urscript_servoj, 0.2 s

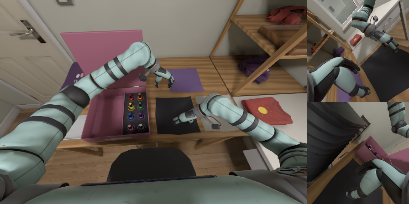R joints 16 56 -29 129 99 -82 -16, 303 -169 65, 0 0 -100, 2 100 0, 50, tips 13 8 105, 18 71 105, 3 71 106. L joints 69 21 -47 87 102 -88 4, 465 -77 186, 0 0 -100, -2 100 0, 49, tips 13 -8 105, 18 -70 106, 4 -70 105. Torso joints 258. Base. Head -3 52. Camera 123 -5 589, 52 -3 -85, -5 -100 1
servoj([0.2712, 0.9737, -0.5022, 2.2544, 1.7259, -1.4280, -0.2748]) # right
rq_move(97) # right
set_thumb([0.013, 0.008, 0.105]) # right
set_index([0.018, 0.071, 0.105]) # right
set_middle([0.003, 0.071, 0.106]) # right
servoj([1.2009, 0.3675, -0.8181, 1.5177, 1.7812, -1.5436, 0.0676]) # left
rq_move(99) # left
set_thumb([0.013, -0.008, 0.105]) # left
set_index([0.018, -0.070, 0.106]) # left
set_middle([0.004, -0.070, 0.105]) # left
set_torso([0.258])
set_base([0.000, 0.000, 0.0000])
set_head([-0.0539, 0.9079])

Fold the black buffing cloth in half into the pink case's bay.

servoj([0.2591, 0.9370, -0.5276, 2.2234, 1.6784, -1.4149, -0.3012]) # right
rq_move(95) # right
servoj([1.2068, 0.2627, -0.8435, 1.3946, 1.7187, -1.4943, -0.0114]) # left
rq_move(97) # left
set_thumb([0.013, -0.009, 0.105]) # left
set_index([0.017, -0.070, 0.106]) # left
set_middle([0.004, -0.069, 0.106]) # left
set_base([0.000, 0.000, -0.0001])
set_head([-0.0559, 0.9075])
